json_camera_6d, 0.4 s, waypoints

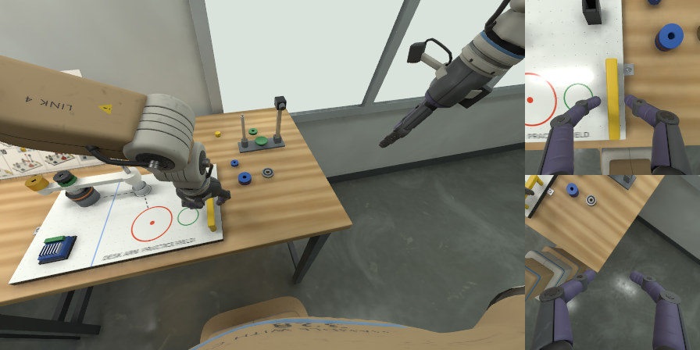R 270 -85 396, -21 47 86, 71 -53 46, 52, tips 0 -34 146, 0 34 146. L -143 77 520, -6 42 91, 98 -16 14, 34, tips 0 26 146, 0 -25 147. Base. Head -13 49. Camera 1321, 0 -66 -75
{"right": {"position": [0.270, -0.085, 0.396], "rotation": [-0.675, -0.705, 0.219, 0.707, -0.533, 0.464], "gripper": 0.052, "thumb": [0.000, -0.034, 0.146], "index": [0.000, 0.034, 0.146]}, "left": {"position": [-0.143, 0.077, 0.520], "rotation": [-0.205, -0.894, 0.398, 0.977, -0.161, 0.142], "gripper": 0.034, "thumb": [0.000, 0.026, 0.146], "index": [0.000, -0.025, 0.147]}, "base": [0.000, 0.000, 0.000], "head": [-0.222, 0.849]}

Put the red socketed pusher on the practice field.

{"right": {"position": [0.270, -0.086, 0.396], "rotation": [-0.668, -0.713, 0.212, 0.710, -0.528, 0.466], "gripper": 0.052, "thumb": [0.000, -0.034, 0.146], "index": [0.000, 0.035, 0.146]}, "left": {"position": [-0.184, 0.013, 0.523], "rotation": [-0.206, -0.898, 0.390, 0.977, -0.163, 0.139], "gripper": 0.050, "thumb": [0.000, 0.034, 0.146], "index": [0.000, -0.033, 0.147]}, "base": [0.000, 0.000, 0.000], "head": [-0.221, 0.849]}
